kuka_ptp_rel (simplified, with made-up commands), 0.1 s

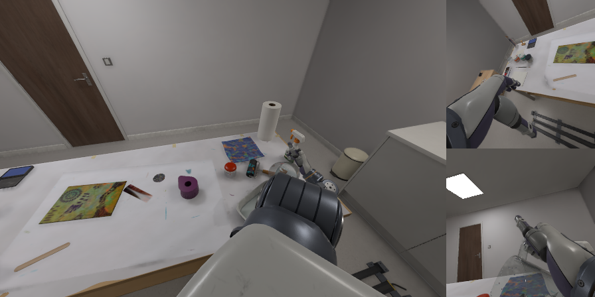R joints -4 7 106 94 110 -81 -39, 167 -631 1125, 98 6 -17, 17 -63 76, 0, tips 64 96 80, 22 42 57, 5 44 53, -12 45 56, -30 53 81. L joints 81 64 -49 104 71 -92 33, 558 349 1322, 0 0 -100, -100 0 0, 96, tips 15 12 123, 21 -106 124, 4 -106 125, -13 -107 122, -28 -104 102. Torso joints 858. Base. Head -56 40. Camera 98 -71 1579, 43 -64 -64, -83 -56 0

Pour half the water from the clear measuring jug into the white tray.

R: PTP_REL {A1 0.14, A2 -0.16, A3 0.20, A4 0.08, A5 0.37, A6 -0.58, A7 -1.46}
